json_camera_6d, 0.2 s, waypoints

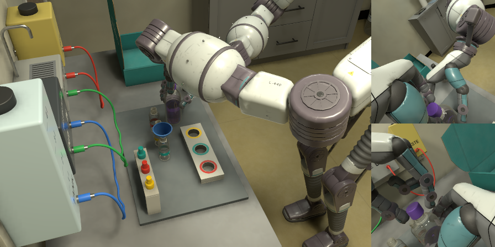R -38 -77 1277, -45 87 -20, -85 -35 40, 46, tips 22 24 153, 30 91 155, 6 91 154. L -44 -127 1228, 0 73 68, -7 68 -73, 19, tips 21 -31 153, 23 -85 155, 9 -55 90. Base. Camera 901, -2 -74 -67
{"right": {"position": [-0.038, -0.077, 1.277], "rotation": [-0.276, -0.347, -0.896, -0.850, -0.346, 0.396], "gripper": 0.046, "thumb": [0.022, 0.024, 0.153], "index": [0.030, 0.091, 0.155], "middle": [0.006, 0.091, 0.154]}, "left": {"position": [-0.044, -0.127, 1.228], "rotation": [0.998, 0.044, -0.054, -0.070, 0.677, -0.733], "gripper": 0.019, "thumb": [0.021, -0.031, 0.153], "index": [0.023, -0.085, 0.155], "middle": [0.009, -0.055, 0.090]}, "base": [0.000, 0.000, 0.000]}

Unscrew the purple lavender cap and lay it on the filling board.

{"right": {"position": [-0.039, -0.078, 1.279], "rotation": [-0.222, -0.329, -0.918, -0.908, -0.273, 0.318], "gripper": 0.031, "thumb": [0.022, 0.059, 0.143], "index": [0.029, 0.066, 0.148], "middle": [0.006, 0.081, 0.152]}, "left": {"position": [-0.045, -0.127, 1.230], "rotation": [0.857, 0.338, -0.389, -0.515, 0.585, -0.626], "gripper": 0.019, "thumb": [0.021, -0.031, 0.153], "index": [0.023, -0.085, 0.155], "middle": [0.009, -0.055, 0.092]}, "base": [0.000, 0.000, 0.000]}
